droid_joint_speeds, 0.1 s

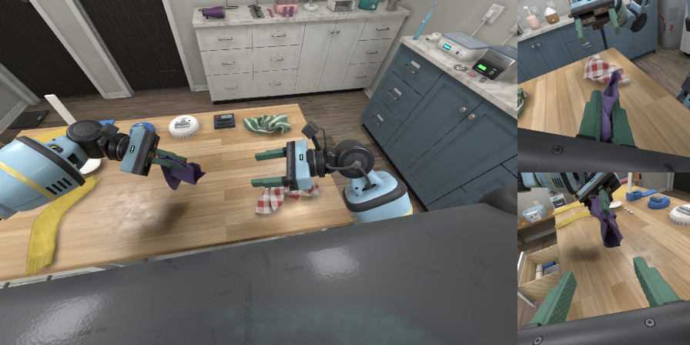R joints 29 25 -16 128 -105 67 -33, 401 -57 1018, 25 92 -31, 96 -27 -1, 70. L joints 79 48 -72 86 146 -71 63, 466 138 1007, -27 -92 -28, -81 38 -44, 8. Torso joints 472. Base. Head -10 55. Camera 141 -12 1381, 57 -10 -82, -17 -99 0

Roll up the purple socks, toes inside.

[0.00, 0.00, 0.00, 0.00, 0.00, 0.00, 0.00, 0.36, 0.10, 0.04, -0.13, 0.02, 0.04, 0.05, 0.69, 0.94, 0.000, 0.000, 0.000, 0.00, 0.00, 0.00]
